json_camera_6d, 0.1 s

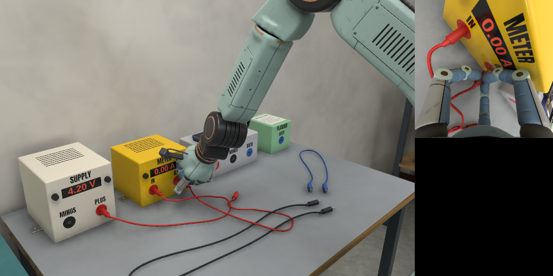R -65 116 1012, -41 53 74, 43 -61 67, 6, tips 0 -13 133, 5 3 129, -11 8 134. Base. Camera 514, 0 -93 -36
{"arm": {"position": [-0.065, 0.116, 1.012], "rotation": [-0.803, -0.595, -0.018, 0.434, -0.606, 0.667], "gripper": 0.006, "thumb": [0.000, -0.013, 0.133], "index": [0.005, 0.003, 0.129], "middle": [-0.011, 0.008, 0.134]}, "base": [0.000, 0.000, 0.000]}

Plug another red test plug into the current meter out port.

{"arm": {"position": [-0.067, 0.115, 1.015], "rotation": [-0.805, -0.593, -0.015, 0.432, -0.604, 0.669], "gripper": 0.000, "thumb": [0.000, -0.005, 0.127], "index": [0.003, 0.002, 0.128], "middle": [-0.004, 0.000, 0.128]}, "base": [0.000, 0.000, 0.000]}
